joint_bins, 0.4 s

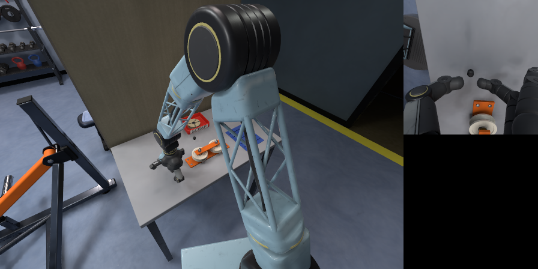R joints -22 27 8 123 -6 31 8, 528 251 47, -1 0 -100, 90 43 0, 25, tips 0 -26 158, 30 122 160, 0 23 160, -30 125 157. Torso joints 482. Camera 21 191 789, 72 -11 -69, -15 -99 0

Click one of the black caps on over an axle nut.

126 138 126 129 126 117 130 44 128 128 128 128 128 128 128 128 128 128 128 128 128
